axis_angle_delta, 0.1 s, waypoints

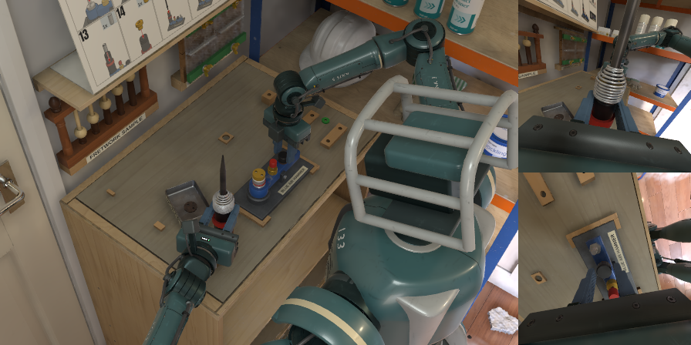R 434 -243 976, -1 0 -100, -99 16 1, 33. L 386 44 1088, 32 -94 -9, -95 -32 0, 35. Base. Camera -99 639 2101, 37 -54 -76, -80 -60 4

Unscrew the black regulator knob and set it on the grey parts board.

right position: 0.0 0.1 0.0; rotation: 0.02 0.01 1.00 17.2; gripper: 1.8
left position: -0.1 0.0 0.2; rotation: -0.40 -0.81 0.43 0.3; gripper: 2.6
base: 0.0 0.0 0.0
